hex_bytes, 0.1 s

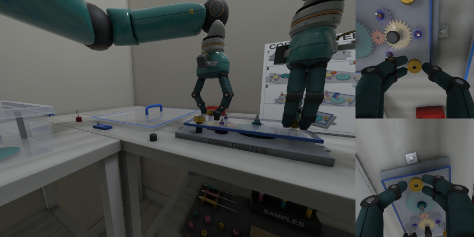R 225 50 239, -1 100 0, -61 -1 -79, 25, tips 0 -22 146, 12 21 147, -12 21 146. L 96 49 364, 2 100 -2, -81 3 59, 25, tips 0 22 146, 12 -20 147, -12 -21 146. Base. Head 28 12. Camera 103, 0 21 98, 100 0 0

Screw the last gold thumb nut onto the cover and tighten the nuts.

7F98058058067F8542CC880080080080080080080080080080080080080D80B780CBA800800800800800800800800800800800800800800
